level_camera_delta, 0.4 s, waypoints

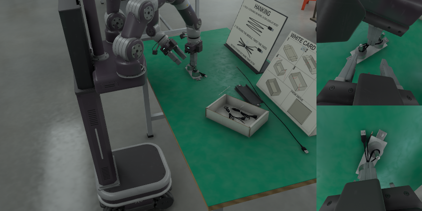R 138 778 1522, 0 100 0, -67 0 -74, 0. L 72 769 1558, 65 68 -34, -46 0 -89, 60. Base. Camera 838, -4 56 82, 100 7 0

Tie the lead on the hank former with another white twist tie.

R500500500500571500500
